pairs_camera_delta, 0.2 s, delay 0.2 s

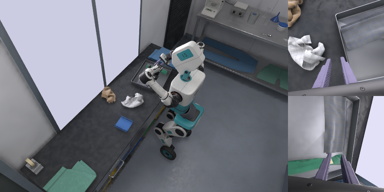R 136 -335 2217, -61 34 72, -69 -67 -26, 30. L 45 -117 2020, -34 54 77, 48 -60 63, 30. Base. Camera 1639, 6 -62 -78

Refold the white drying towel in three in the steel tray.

R: position x=+0 y=+0 z=+0 rotation rx=+0.0 ry=+0.0 rz=-0.1 | L: position x=-7 y=+17 z=+0 rotation rx=+3.0 ry=-7.9 rz=-15.4
